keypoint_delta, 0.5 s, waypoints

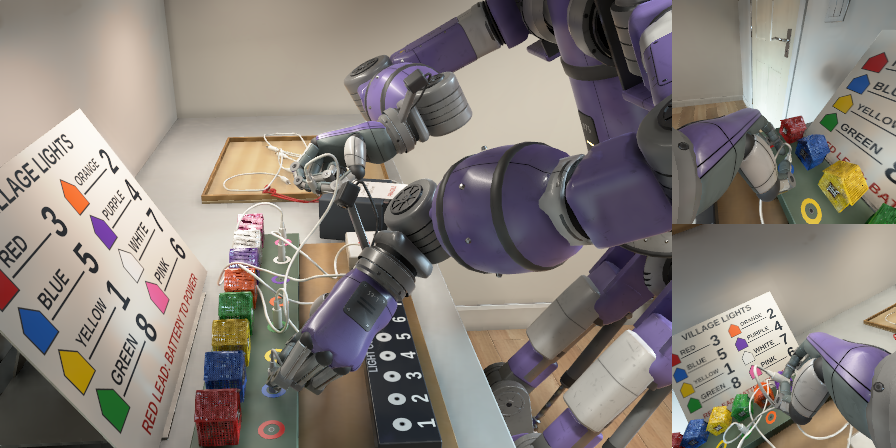R -36 302 786, -45 58 -68, -84 0 55, 0, tips 17 37 105, 19 55 108, 7 45 63, -10 43 55. L -65 402 535, -65 75 12, 20 1 98, 4, tips 18 -33 107, 19 -59 109, 6 -45 63, -10 -43 56. Base. Camera 465, -1 40 92, 100 1 0

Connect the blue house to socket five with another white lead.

R501500500t503517491i504481485m500500500r500500500 L506411519529503548518512533t499506500i499491499m500502509r500503509 B500500500
